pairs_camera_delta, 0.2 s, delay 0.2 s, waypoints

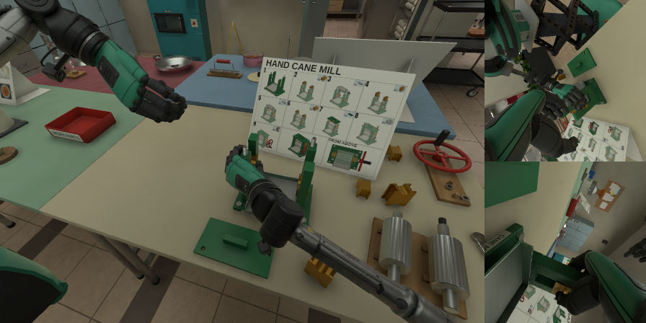R 22 3 540, 30 -44 85, -95 -22 23, 24, tips 15 29 124, 21 67 125, 4 68 125, -12 61 121, -28 66 109. L -147 -123 440, 65 4 76, -35 -87 34, 46, tips 14 -17 125, 21 -77 126, 3 -77 125, -12 -78 122, -28 -80 109. Base. Head 19 37. Camera 1300, -4 -72 -69

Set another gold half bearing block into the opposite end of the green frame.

R: position x=+3 y=+24 z=+26 rotation rx=-0.1 ry=+0.1 rz=+0.2 grip=-15 thumb thumb_x=+2 thumb_y=+23 thumb_z=-8 index index_x=+0 index_y=-15 index_z=-4 middle middle_x=+0 middle_y=-8 middle_z=-3 ring ring_x=+0 ring_y=+0 ring_z=+0 little little_x=+0 little_y=+0 little_z=+0 | L: position x=+0 y=+0 z=+0 thumb thumb_x=+0 thumb_y=+0 thumb_z=+0 index index_x=+0 index_y=+0 index_z=+0 ring ring_x=+0 ring_y=+0 ring_z=+0 | base forward=+0 left=+0 turn_left=+0.0
